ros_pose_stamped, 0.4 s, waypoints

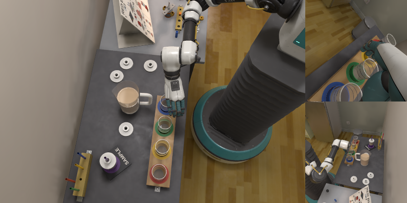R 372 -315 155, 1 -3 -100, 69 72 -2, 96, tips 15 -29 113, 21 121 114, 4 121 116, -12 122 112, -29 118 91. Base. Camera 791 -155 1275, -30 -20 -93, -56 83 0
pose: {position: {x: 0.3718, y: -0.3149, z: 0.1551}, orientation: {x: 0.374, y: 0.927, z: -0.012, w: 0.009}}
gripper: {position: 0.0960}
thumb: {thumb_x: 0.0152, thumb_y: -0.0293, thumb_z: 0.1131}
index: {index_x: 0.0212, index_y: 0.1210, index_z: 0.1143}
middle: {middle_x: 0.0041, middle_y: 0.1214, middle_z: 0.1156}
ring: {ring_x: -0.0122, ring_y: 0.1220, ring_z: 0.1117}
little: {little_x: -0.0286, little_y: 0.1184, little_z: 0.0908}
base: {forward: 0.0000, left: 0.0000, turn_left: 0.000}

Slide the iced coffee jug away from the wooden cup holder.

pose: {position: {x: 0.4113, y: -0.3516, z: 0.1673}, orientation: {x: 0.520, y: 0.854, z: -0.012, w: 0.006}}
thumb: {thumb_x: 0.0153, thumb_y: -0.0271, thumb_z: 0.1147}
index: {index_x: 0.0207, index_y: 0.1199, index_z: 0.1153}
middle: {middle_x: 0.0041, middle_y: 0.1215, middle_z: 0.1166}
ring: {ring_x: -0.0123, ring_y: 0.1216, ring_z: 0.1119}
little: {little_x: -0.0280, little_y: 0.1183, little_z: 0.0908}
base: {forward: 0.0001, left: 0.0000, turn_left: 0.000}
